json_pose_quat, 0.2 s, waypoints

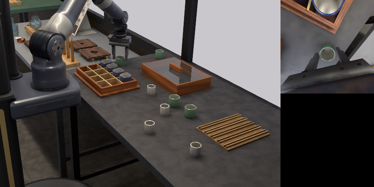R 541 265 45, 0 0 -100, -69 73 0, 59. Base. Camera -392 -1458 790, 47 76 -44, 86 -52 3
{"arm": {"position": [0.541, 0.265, 0.045], "rotation": [0.002, -0.370, 0.929, -0.001], "gripper": 0.059}, "base": [0.000, 0.000, 0.000]}

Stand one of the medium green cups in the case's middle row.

{"arm": {"position": [0.541, 0.265, 0.044], "rotation": [0.002, -0.373, 0.928, 0.002], "gripper": 0.039}, "base": [0.000, 0.000, -0.001]}
